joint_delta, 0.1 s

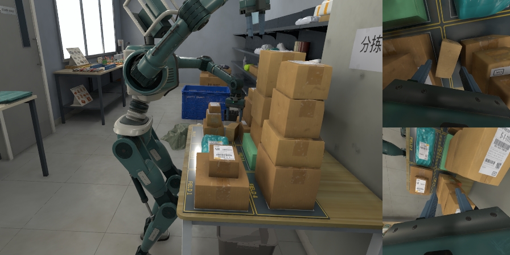R joints 137 26 -98 61 118 -111 -79, 488 -181 1336, 18 4 -98, 87 46 18, 44. L joints 87 42 -106 93 87 -72 -60, 485 210 856, 0 0 -100, -93 37 0, 68. Torso joints 397. Base. Camera 281 -1242 1307, -4 94 -34, 100 5 3

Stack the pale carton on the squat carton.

L498500499500498502501500 B500500500
